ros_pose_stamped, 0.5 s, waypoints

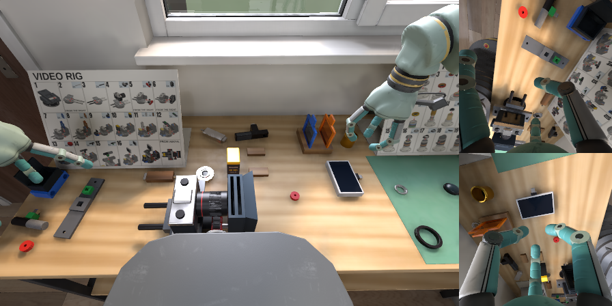R 475 -354 183, -1 0 -100, -75 66 1, 35, tips 0 -22 147, 24 14 147, -24 14 147. L 356 398 191, 0 0 -100, 64 77 0, 120, tips 0 6 145, 86 -49 137, -86 -49 138. Base. Head -1 49. Camera 102 -1 566, 65 -1 -76, -2 -100 0
right_pose: {position: {x: 0.4753, y: -0.3539, z: 0.1834}, orientation: {x: 0.413, y: -0.911, z: -0.003, w: 0.001}}
right_gripper: {position: 0.0350}
right_thumb: {thumb_x: 0.0000, thumb_y: -0.0216, thumb_z: 0.1467}
right_index: {index_x: 0.0239, index_y: 0.0137, index_z: 0.1469}
right_middle: {middle_x: -0.0236, middle_y: 0.0138, middle_z: 0.1468}
left_pose: {position: {x: 0.3564, y: 0.3982, z: 0.1909}, orientation: {x: 0.342, y: 0.940, z: 0.002, w: 0.000}}
left_gripper: {position: 0.1201}
left_thumb: {thumb_x: 0.0000, thumb_y: 0.0058, thumb_z: 0.1453}
left_index: {index_x: 0.0862, index_y: -0.0495, index_z: 0.1373}
left_middle: {middle_x: -0.0859, middle_y: -0.0492, middle_z: 0.1377}
base: {forward: 0.0000, left: 0.0000, turn_left: 0.000}
head: {pan: -0.018, tilt: 0.860}

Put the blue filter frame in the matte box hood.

right_pose: {position: {x: 0.5319, y: -0.3319, z: 0.1799}, orientation: {x: 0.443, y: -0.896, z: -0.003, w: 0.001}}
right_gripper: {position: 0.0171}
right_thumb: {thumb_x: 0.0000, thumb_y: -0.0217, thumb_z: 0.1466}
right_index: {index_x: 0.0183, index_y: 0.0107, index_z: 0.1461}
right_middle: {middle_x: -0.0190, middle_y: 0.0107, middle_z: 0.1461}
left_pose: {position: {x: 0.3563, y: 0.3981, z: 0.1910}, orientation: {x: 0.342, y: 0.940, z: 0.002, w: 0.000}}
left_thumb: {thumb_x: 0.0000, thumb_y: 0.0056, thumb_z: 0.1452}
left_index: {index_x: 0.0869, index_y: -0.0496, index_z: 0.1374}
left_middle: {middle_x: -0.0858, middle_y: -0.0492, middle_z: 0.1378}
base: {forward: 0.0000, left: 0.0001, turn_left: 0.000}
